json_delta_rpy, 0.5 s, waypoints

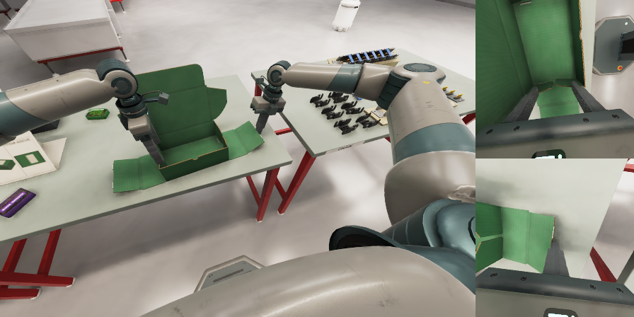R 627 -286 18, -2 23 -97, 8 -97 -23, 0. L 589 119 91, 0 1 -100, -100 -7 -1, 86. Base. Camera 124 -25 553, 58 -19 -79, -32 -95 0

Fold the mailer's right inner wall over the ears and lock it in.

{"right": {"position": {"x": -3.8, "y": 58.0, "z": 60.9}, "rotation": {"roll": 1.6, "pitch": 0.1, "yaw": 0.1}}, "left": {"position": {"x": -0.3, "y": -0.4, "z": -12.4}, "rotation": {"roll": -0.4, "pitch": 0.2, "yaw": 0.6}, "grip": 0.68}, "base": {"forward": -0.3, "left": -0.4, "turn_left": 0.0}}
